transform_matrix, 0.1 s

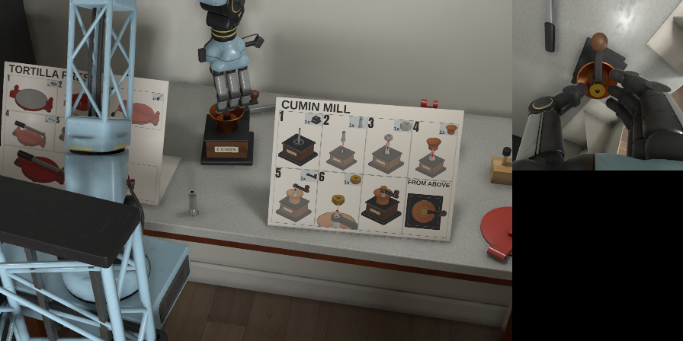R 700 0 168, 1 0 -100, -75 -66 -1, 35, tips 0 -31 176, 30 28 178, 0 28 178, -30 28 178. Camera -782 -582 1237, 73 25 -63, 32 -95 0
matrix: 0.658 -0.753 0.010 0.700 -0.753 -0.658 0.002 0.000 0.005 -0.009 -1.000 0.168; gripper: 0.035; thumb: 0.000 -0.031 0.176; index: 0.030 0.028 0.178; middle: 0.000 0.028 0.178; ring: -0.030 0.028 0.178

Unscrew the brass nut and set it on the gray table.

matrix: 0.662 -0.749 0.010 0.700 -0.750 -0.662 0.001 0.000 0.006 -0.009 -1.000 0.168; gripper: 0.023; thumb: 0.000 -0.023 0.176; index: 0.030 0.021 0.178; middle: 0.000 0.022 0.178; ring: -0.030 0.020 0.178
